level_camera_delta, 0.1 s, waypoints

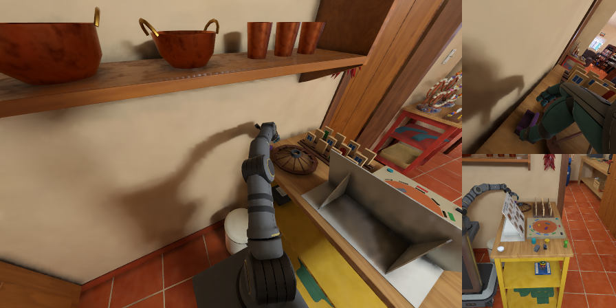R 234 559 753, -15 94 31, 86 -3 51, 58, tips 12 4 105, 18 75 106, 3 75 105. Base. Camera 614, 0 65 76, 100 0 0

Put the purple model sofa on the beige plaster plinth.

R500531501500499499501t500500500i500500500m500500500 B500500500
